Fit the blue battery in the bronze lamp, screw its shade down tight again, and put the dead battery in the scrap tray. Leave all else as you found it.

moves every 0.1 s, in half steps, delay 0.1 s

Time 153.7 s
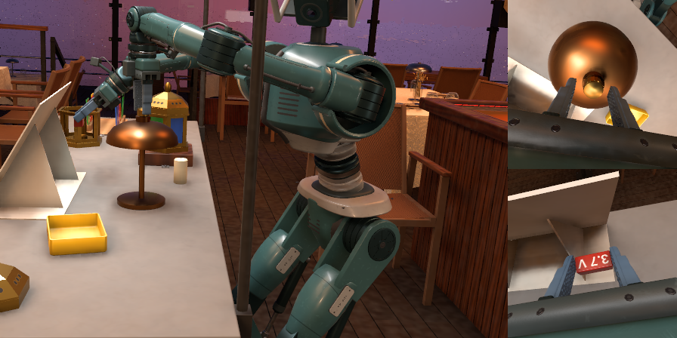C514 R380574679427567485480500598051e465531746 L433558624500600500568500427048e483515569

L500500500497392501500
L502500501498392499500
L500500500500390500500
L498500499500390500500
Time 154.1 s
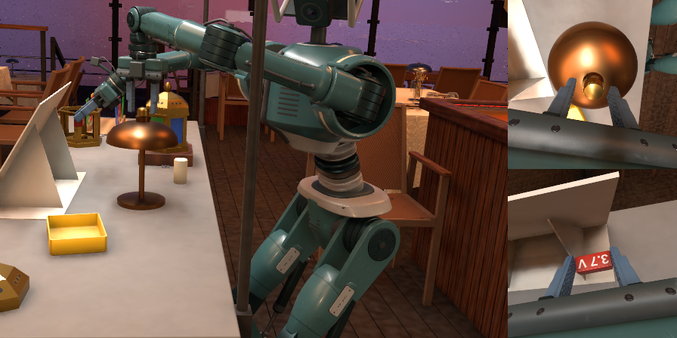C514 R380574679427567485480500598051e465531746 L433558624500600500600500499048e483513570

L500500500500392500500
L500500500499392502500
L500500500497392501500
L500500500498392499500e507480507
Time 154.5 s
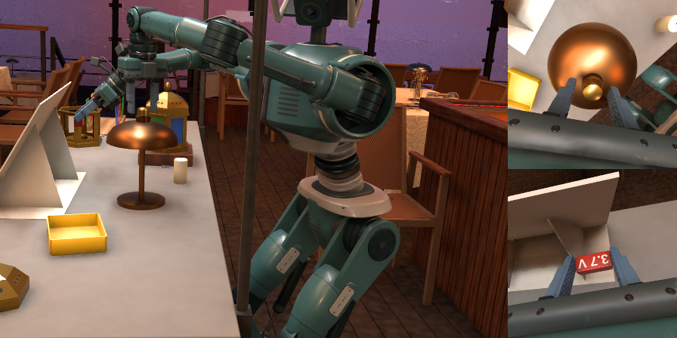C514 R380574679427567485480500598051e465531746 L433558624500600500576500565048e484512570

L502500501500390500500
L501500498500390500500
L501500498498392499500
L500500500498392499500
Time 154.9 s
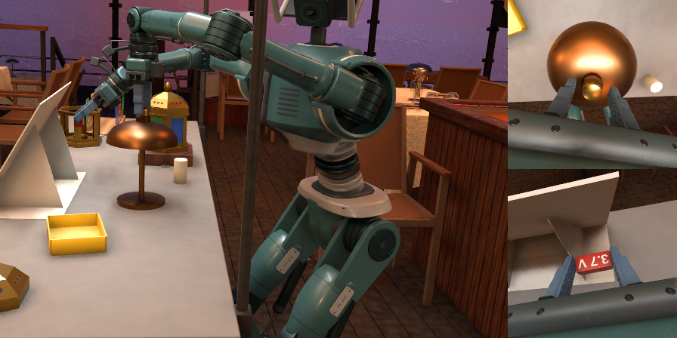C514 R380574678427567485480500598051e465531746 L433558624500600500494500600048e486507571

L499500502497392501500
L500500500497392501500
L501500498500392500500
L501500498500392500500
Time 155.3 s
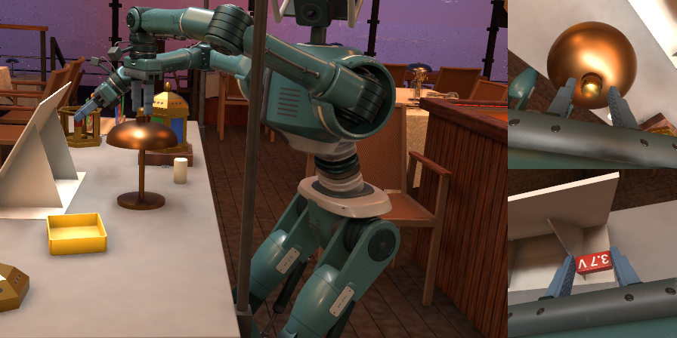C514 R380574679427567485480500598051e465531747 L433558624500600500424500565048e487504572

L498500499497390501500
L500500500498390499500
L500500500500390500500
L501500498498416499500
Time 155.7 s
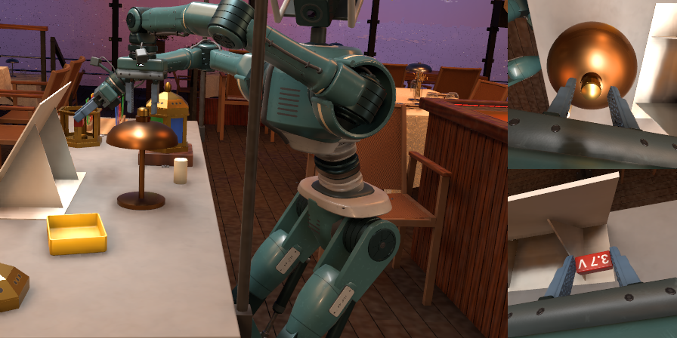C514 R380574679427567485480500598051e465531747 L433558624500600500400500498048e488501573

L500500500498460499500
hold
hold
L500500500500500500460
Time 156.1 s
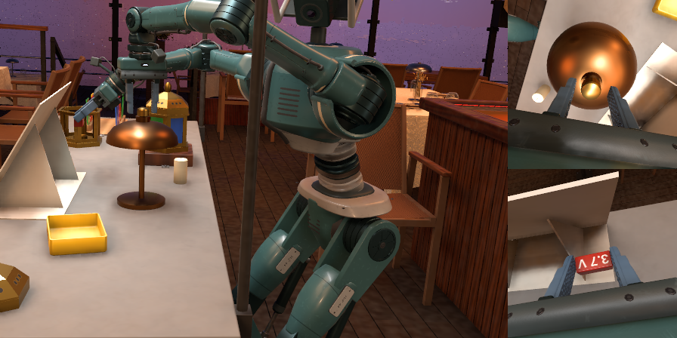C514 R380574679427567485480500598051e465531747 L433558624501600500408500461048e489500575

L502500501500500500460
L502500501500500500460
L500500500500500500463
hold
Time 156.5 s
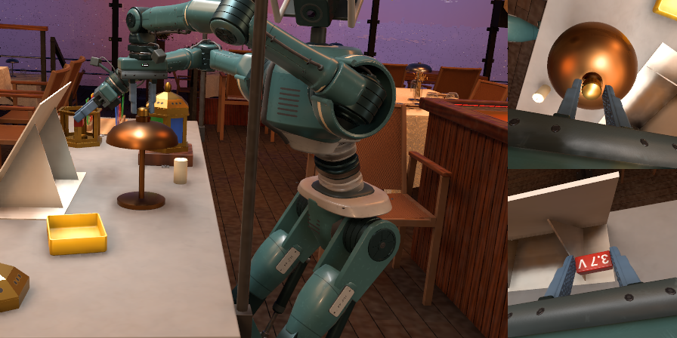C514 R380574679427567485480500598051e465531747 L433558624501600500408501461027e489500575

hold
L498500499502526501500
L498502499502568501500
L498504499502598501500
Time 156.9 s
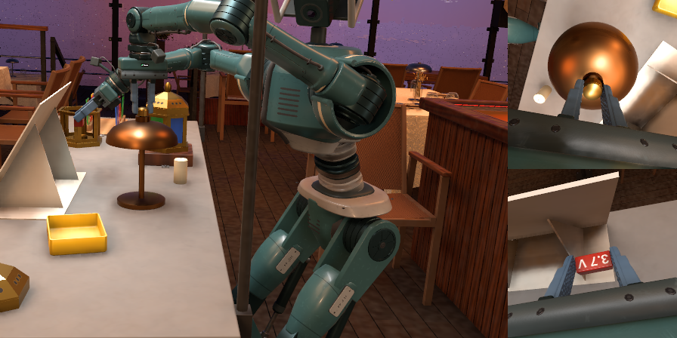C514 R380574679427567485480500598051e465531747 L433558624500600500403500474026e488501574

L498504499502608501500
L498506499500608500500
L498506499500610500500
L498506499502610501500
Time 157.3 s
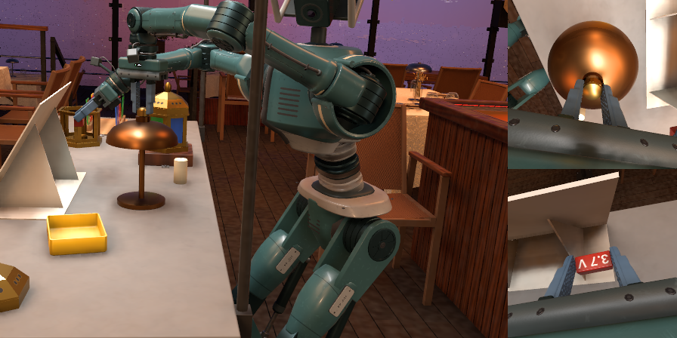C514 R380574679427567485480500598051e465531747 L434558624500600500414500551026e487505572

L497506501503610499500
L497506501501610498500
L497506501502608501500
L498506499502608501500
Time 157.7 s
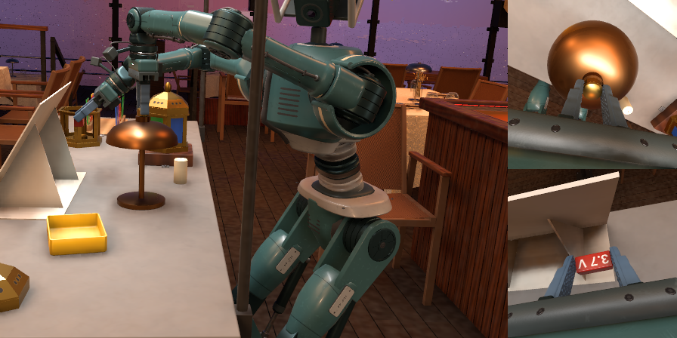C514 R380574678427567485480500598051e465531746 L434558624501600500479500598026e485508571

L497506501502610501500
L497504501502610501500
L497504501503608499500
L497504501503610499500
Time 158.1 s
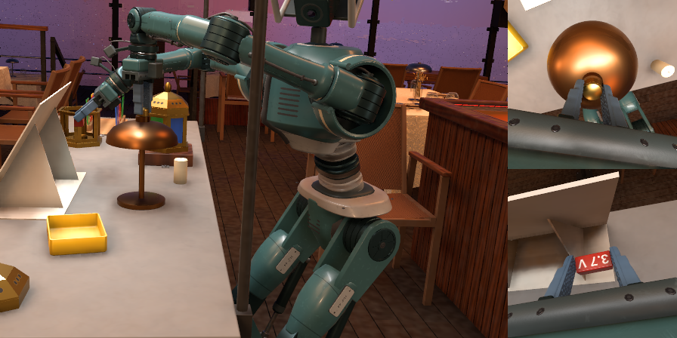C514 R380574678427567485480500598051e465531747 L433558624500600499557501582026e484511570

L499504502503610499500
L500504500502610501500
L499504502502608501500
L497504501501610498500e499506502
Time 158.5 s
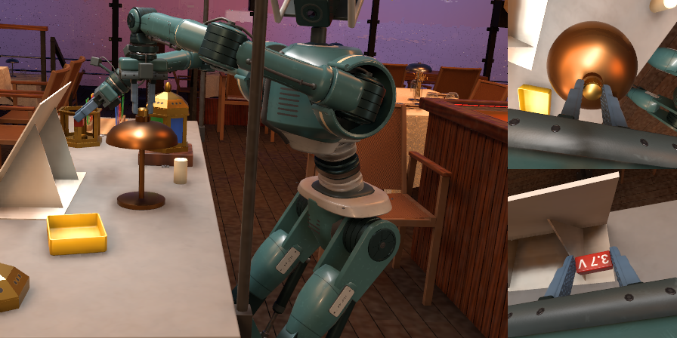C514 R380574679427567485480500598051e465531747 L434558624500600500599500515026e483514569

L497504501500610500500
L499504502500610500500
L499504502502608501500
L497504501503608499500
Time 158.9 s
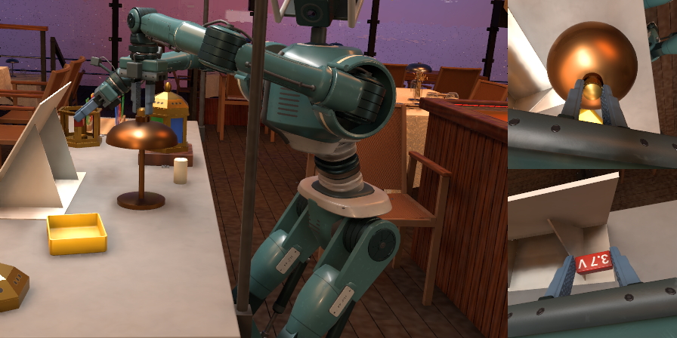C514 R380574678427567485480500598051e465531747 L433558624500600500584500446026e483515569

L497504501503610499500
L499502502502610501500
L499502502502610501500
L497500501502610501500
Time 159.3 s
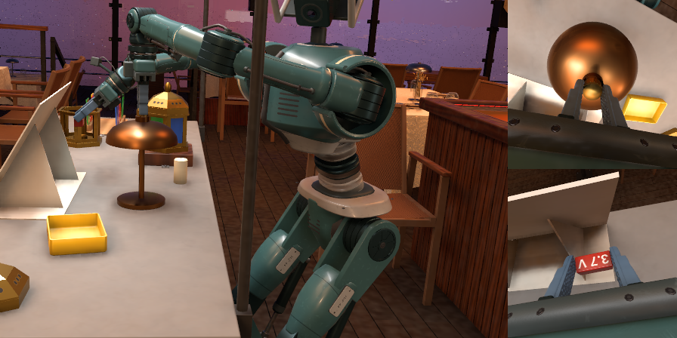C514 R380574678427567485480500598051e465531747 L434558624500600500509500400026e482518569

L499498502502608501500
L499498502502584501500
L499498502502542501500
hold
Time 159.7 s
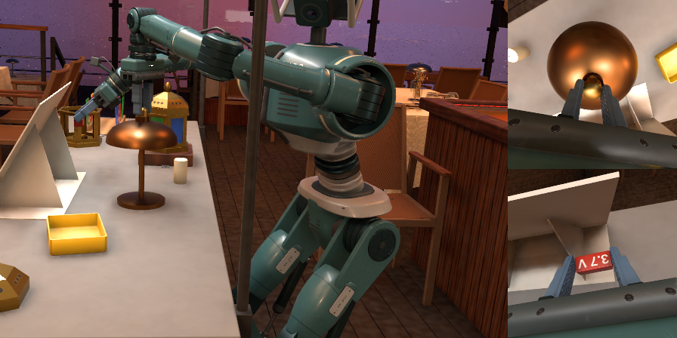C514 R380574678427567485480500598051e465532747 L433558624500600500447500415026e482519569

hold
L500498500500500500510
L500498500500500500509
hold
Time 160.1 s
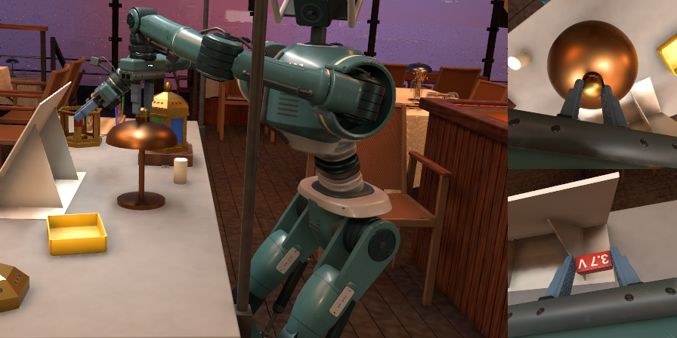C514 R380574679427567485480500598051e465531747 L433558624500600500443500418036e482519569

hold
L500500500500492500513
L500500500500454500500
L500498500500414500500
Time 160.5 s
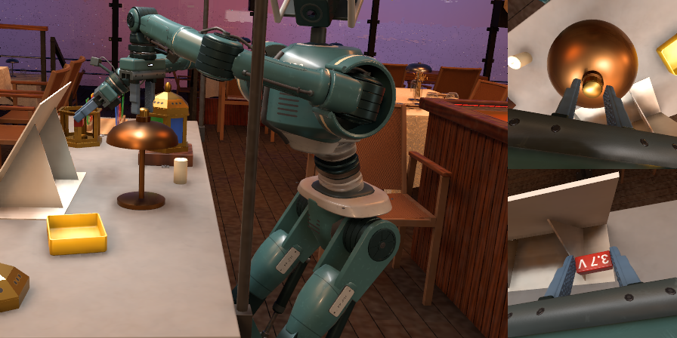C514 R380574679427567485480500598051e465531747 L433558624500600500448500414043e482518569

L500498500500394500500
L500500500498390499500
L500502500498390499500
L500500500500390500500
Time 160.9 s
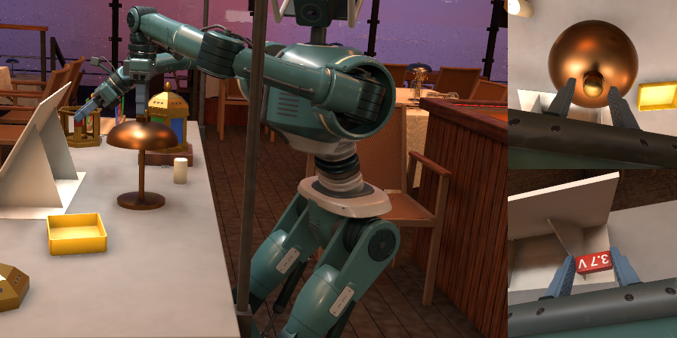C514 R380574678427567485480500598051e465531747 L433558624500600500514500401048e482517570

L501500498500390500500
L501500498500390500500
L500500500498390499500
L500500500498392499500
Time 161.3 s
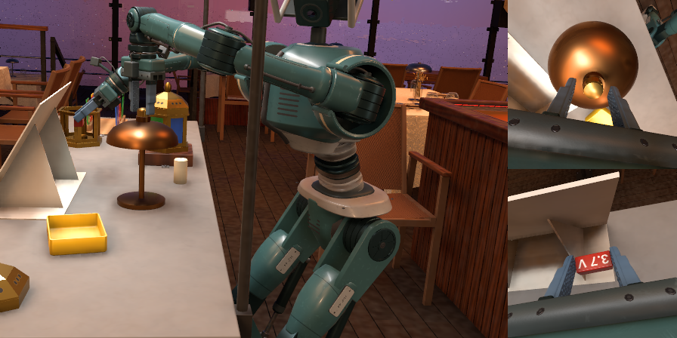C514 R380574678427567485480500598051e465531747 L433558624500600500588500452048e483515569

L502500501499392502500
L500500500499390502500
L500500500500390500500e505480503
L500502500498398499500
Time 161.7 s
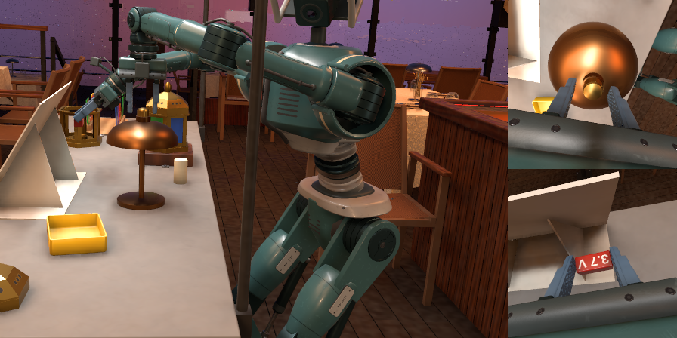C514 R380574678427567485480500598051e465531746 L433558624500600500595500532048e484512570

L500500500498436499500
hold
L500500500
L500500500500500500460
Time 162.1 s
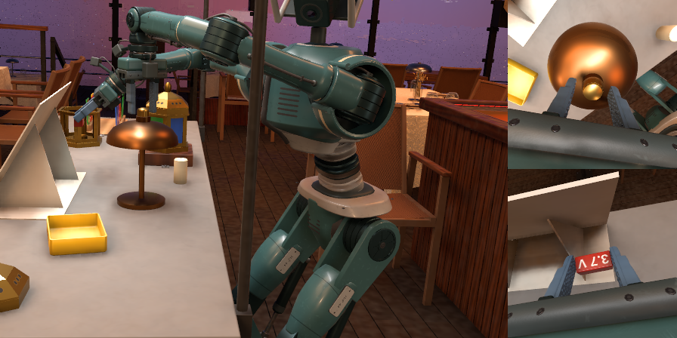C514 R380574679427567485480500598051e465531747 L433558624500600500576500565048e484511570

L500500500500500500460
L500500500500500500460
L500500500500500500464
hold
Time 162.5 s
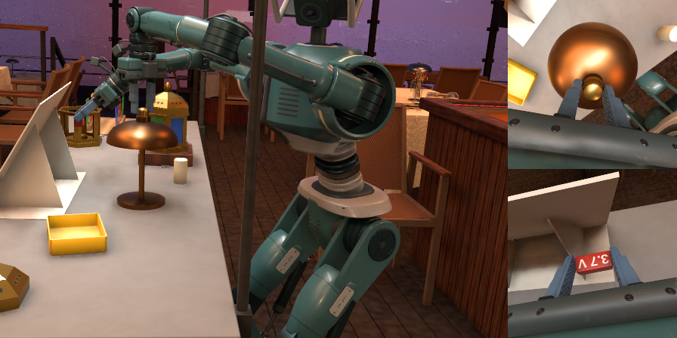C514 R380574679427567485480500598051e465531747 L433558624500600500576500565027e484511570

hold
L498500499500506500500
L500502500502542501500
L500504500502578501500
